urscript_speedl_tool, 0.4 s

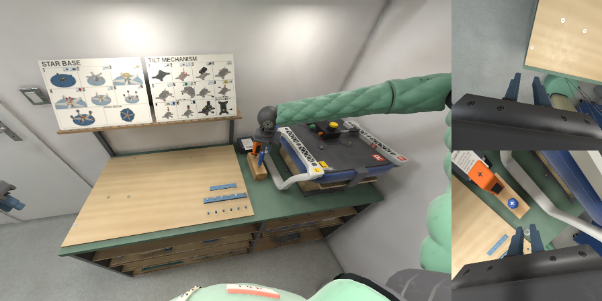R 205 514 550, 17 98 13, 91 -11 -39, 15. L -747 510 250, 0 100 0, 99 0 16, 26. Base. Head -6 43. Camera 1529, 0 69 73, 100 0 0

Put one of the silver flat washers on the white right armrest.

speedl(in_tool([0.195, 0.181, -0.069, -0.11, 0.12, 0.41]), a=5) # right
rq_move(243) # right
speedl(in_tool([0.000, 0.000, 0.000, 0.00, 0.00, 0.00]), a=5) # left
rq_move(195) # left
set_base([0.000, 0.000, 0.000])
set_head([0.00, 0.00])
